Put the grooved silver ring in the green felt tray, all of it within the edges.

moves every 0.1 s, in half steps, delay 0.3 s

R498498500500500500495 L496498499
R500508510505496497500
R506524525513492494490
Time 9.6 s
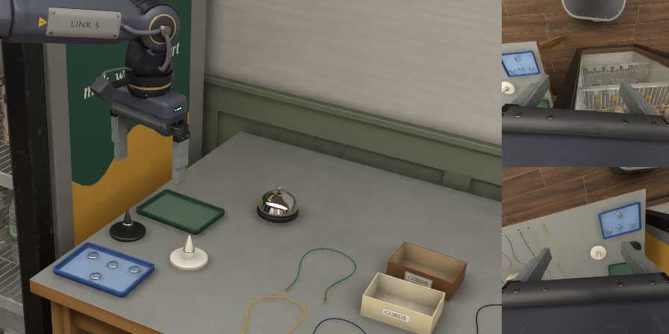C527 R468648535500600500421500561110e404575492 L377636584500600500421500561110e299568581

R513544543520488491500 L498500500
R517558554524484490491
R520564560526482490500
R520562562526482488495
R519562564529482487500
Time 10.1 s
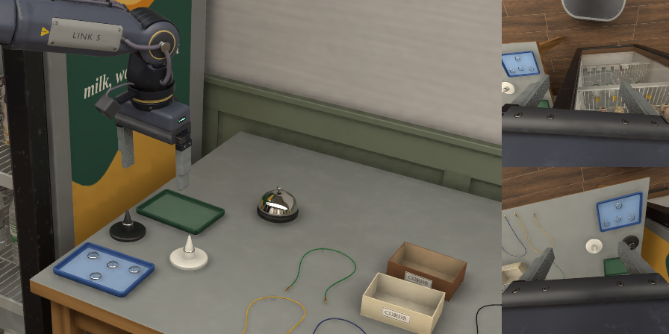C527 R471656543504599513416497554095e407577492 L377636584500600500421500561110e299568581

R519562564529480487495
R520562562529480487500
R519562564531480487495
R517562564531482487500
R517562564528482489495
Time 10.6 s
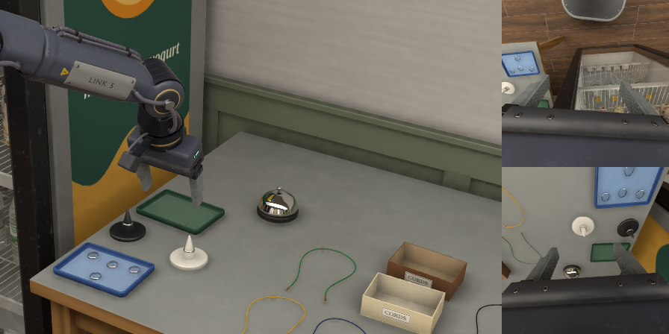C527 R477673560510592537407495538085e416584494 L377636584500600500421500561110e299568581

R518558560528482489500
R516556558526482488495
R514548549526484488500
R509534540524484490500
R506518523516490493500
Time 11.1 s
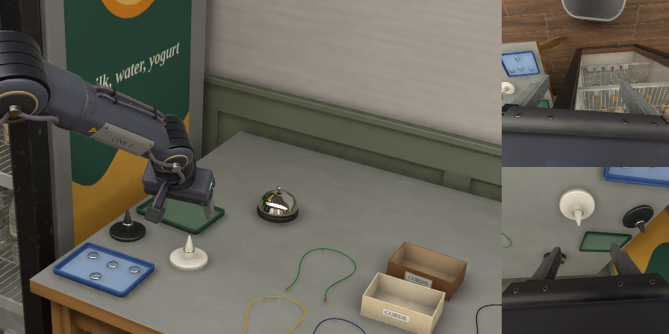C527 R482689575510579560402497521070e431600492 L377636584500600500421500561110e299568581

R500506510509496495500
hold
hold
hold
hold
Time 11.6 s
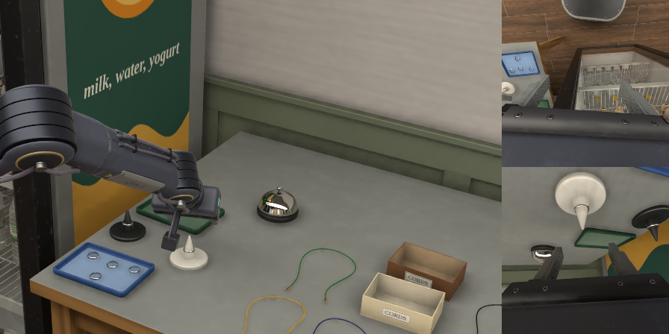C527 R484695581509571570401500513070e437611488 L377636584500600500421500561110e299568581

hold
R496496499
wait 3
R497502495484500501466
R496506487467500504500
R495506483461500505500
R496512477461500505500
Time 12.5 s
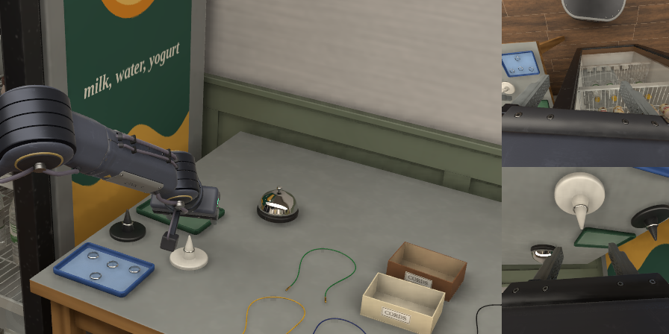C527 R484695581509571570401500513070e436609490 L377636584500600500421500561110e299568581

R497516473461500503500
R497518473459500503500
R496522475459500505500
R495524481459500505500
R496524485459500505500
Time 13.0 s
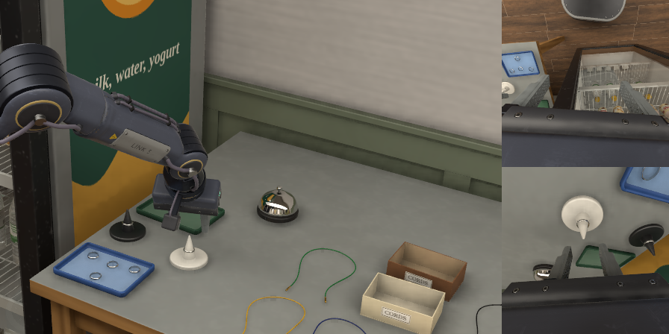C527 R483698576506591541401500513036e432602507 L377636584500600500421500561110e299568581

R497518491463500504500
R497514493469500503500
R496510497477500502500
R496508499
R498508500
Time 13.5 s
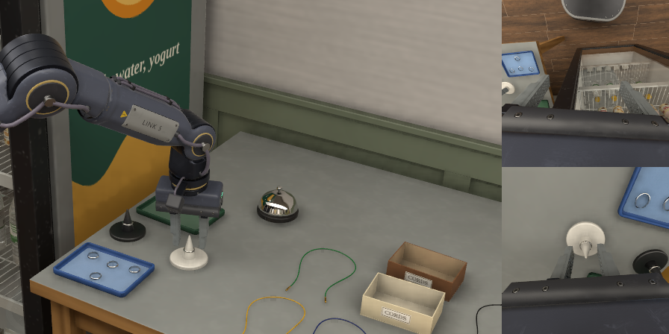C527 R483704572501600508401500513036e431607523 L377636584500600500421500561110e299568581

hold
hold
hold
R498498500500500500464
hold
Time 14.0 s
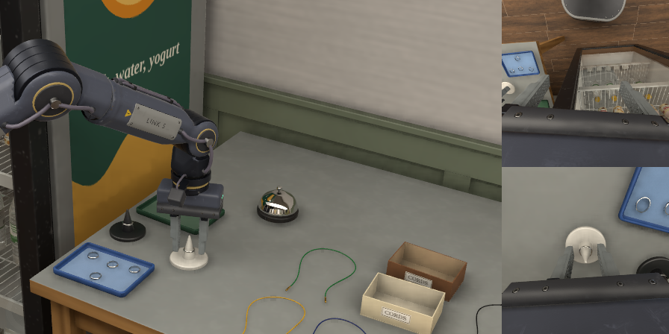C527 R483706571500600500401500513036e431609526 L377636584500600500421500561110e299568581

hold
R496498499
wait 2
R498492500
R498484500
R498470500
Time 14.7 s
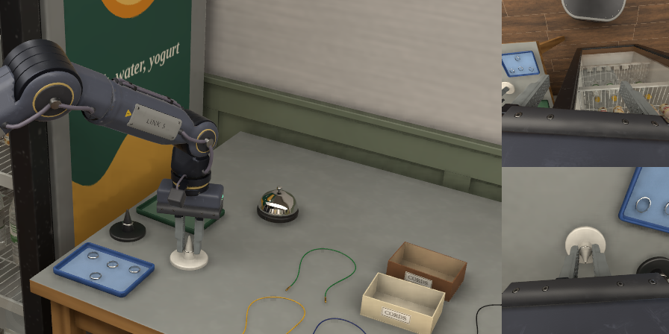C527 R483707571500600500401500513020e431609526 L377636584500600500421500561110e299568581

R498456500
R498450502
R498450502
R498464500
R498480498
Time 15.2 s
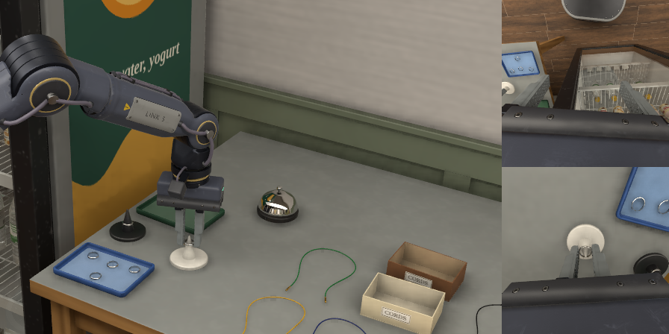C527 R483700571500600500401500513019e429606525 L377636584500600500421500561110e299568581

hold
hold
R496498499
R492490511
R487476528
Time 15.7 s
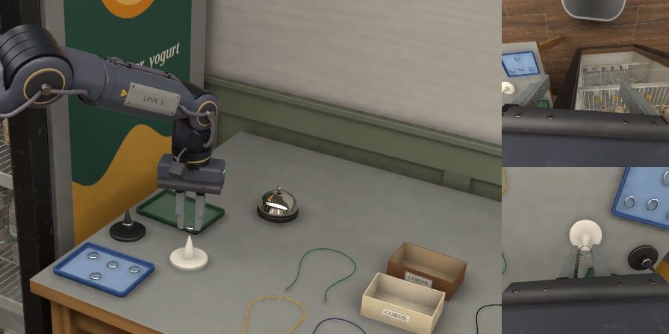C527 R483694571500600500401500513019e428604524 L377636584500600500421500561110e299568581

R481462550
R476450567
R470448578
R467456586
R466480590
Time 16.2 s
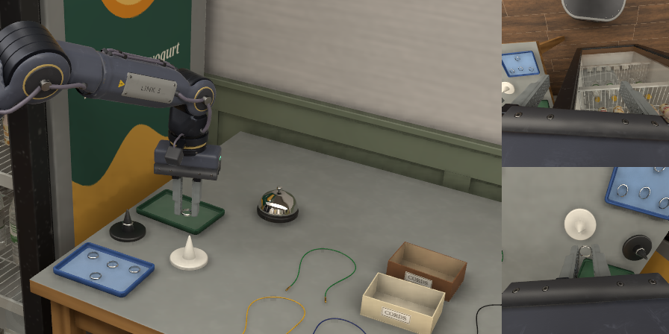C527 R480687581500600500401500513019e426603529 L377636584500600500421500561110e299568581

R466516588
R467546584
R468560580
R477570561
R486580534
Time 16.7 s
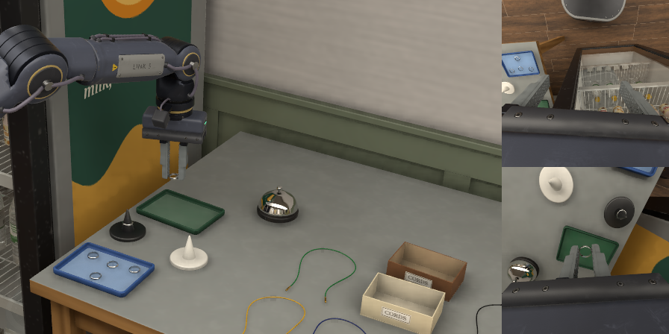C527 R472687603500600500401500513019e422613544 L377636584500600500421500561110e299568581

R494580513
R498568502
R498548500
R498530498
R498514498
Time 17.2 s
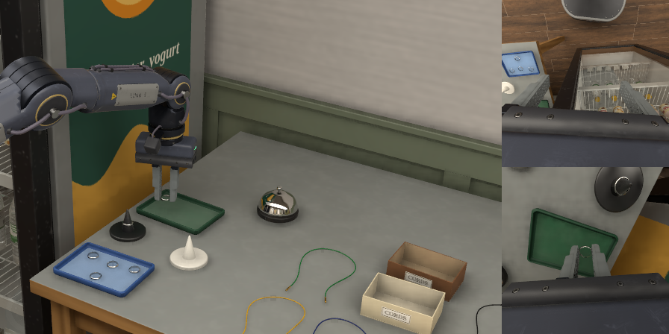C527 R469706612500600500401500513019e422627552 L377636584500600500421500561110e299568581

R498504498
hold
hold
hold
R498498500500500500510
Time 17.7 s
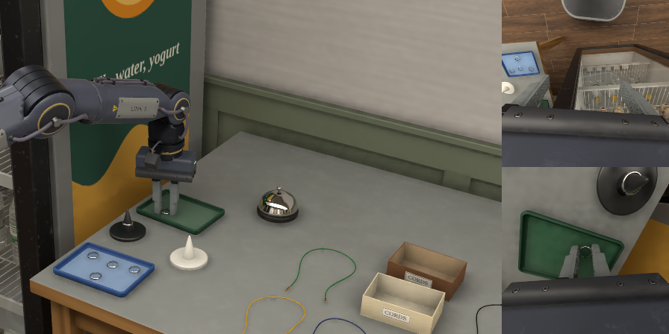C527 R469711612500600500401500513019e422629552 L377636584500600500421500561110e299568581

hold
hold
hold
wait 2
R496488497500500500506
R496474497
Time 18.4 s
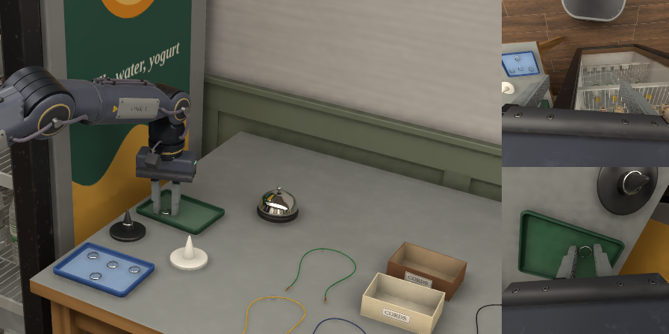C527 R469711612500600500401500513029e422629553 L377636584500600500421500561110e299568581

R498454500500500498539
R498436500
R498424498500500500540
R498420498500500500540
R498426500500500500531
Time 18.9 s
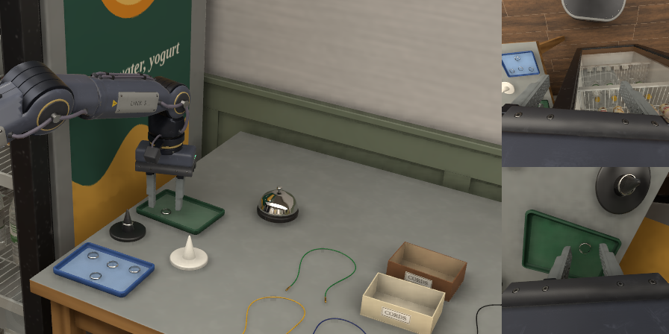C527 R469704612500600500401500513057e421624552 L377636584500600500421500561110e299568581

R498436500
R496458497
R496480497
hold
hold
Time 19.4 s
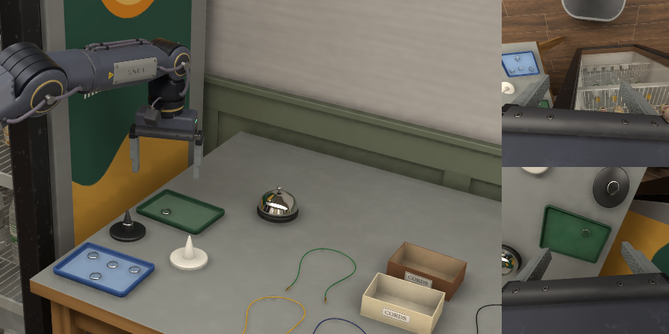C527 R469686612500600501401500513110e420618551 L377636584500600500421500561110e299568581

R498498500
hold
hold
hold
hold
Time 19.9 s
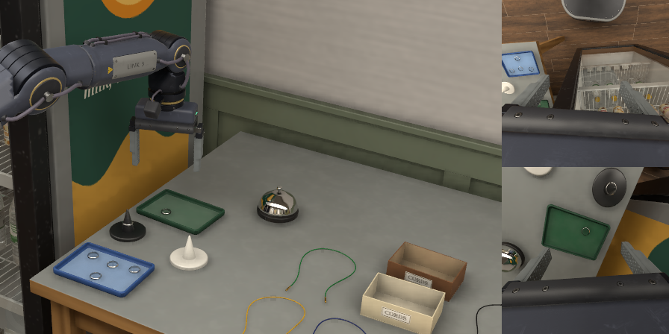C527 R469685612500600500401500513110e420618551 L377636584500600500421500561110e299568581

hold
hold
hold
hold
hold
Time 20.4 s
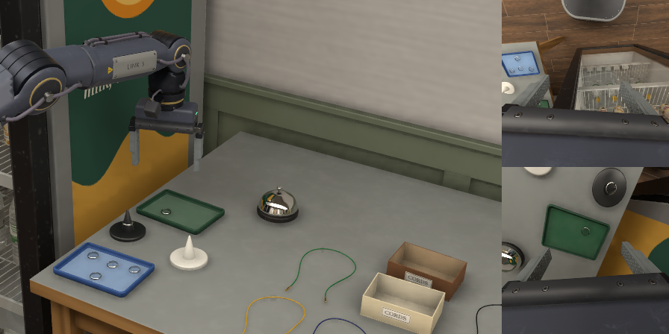C527 R469685612500600500401500513110e420618551 L377636584500600500421500561110e299568581

hold
hold
hold
hold
hold
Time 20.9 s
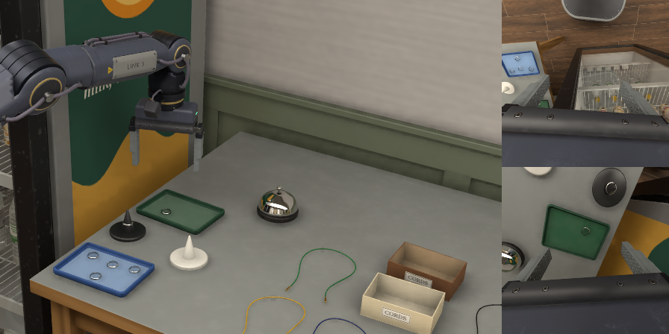C527 R469685612500600500401500513110e420618551 L377636584500600500421500561110e299568581

done
